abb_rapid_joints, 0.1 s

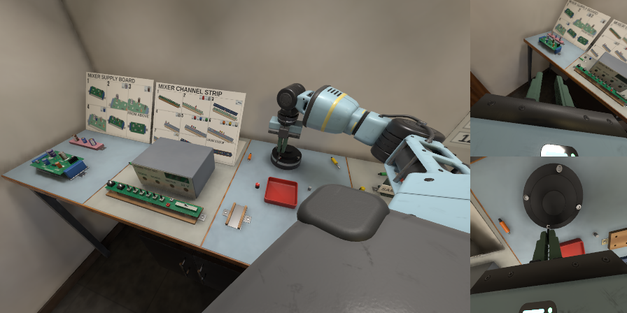R joints 77 72 -51 83 79 -95 -111, 469 -557 101, -1 -1 -100, -89 -46 1, 4. L joints 55 79 -27 122 63 -38 -156, 551 350 263, 85 -34 -41, -37 -93 0, 25. Torso joints 449. Base. Head -40 40. Camera 154 -55 533, 59 -49 -64, -64 -76 0
T_ROB_R: MoveAbsJ [76.8,72.1,-50.6,82.8,78.8,-95.0,-111.0], vmax, fine, tool0;
T_ROB_R: g_MoveTo 4.2;
T_ROB_L: MoveAbsJ [54.9,79.2,-27.4,121.5,62.9,-37.6,-155.6], vmax, fine, tool0;
T_ROB_L: g_MoveTo 25.4;
Set_torso [449.0];
Set_base [0.0,0.0,0.0];
Set_head [-40.1,39.9];

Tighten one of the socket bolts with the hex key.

T_ROB_R: MoveAbsJ [76.8,72.1,-50.8,82.5,78.9,-95.0,-135.7], vmax, fine, tool0;
T_ROB_R: g_MoveTo 0.3;
Set_head [-39.9,39.9];
